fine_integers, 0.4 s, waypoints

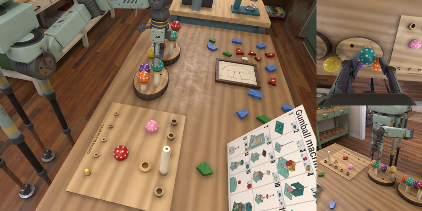R 660 196 189, 0 0 -100, 2 -100 0, 54. Base. Camera 759 -581 689, -7 70 -71, 99 15 5
65973,19603,18889,-31413,-330,-59,5398,0,0,0

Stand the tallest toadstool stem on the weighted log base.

67766,11509,21775,-31404,-64,-50,3574,7,1,0
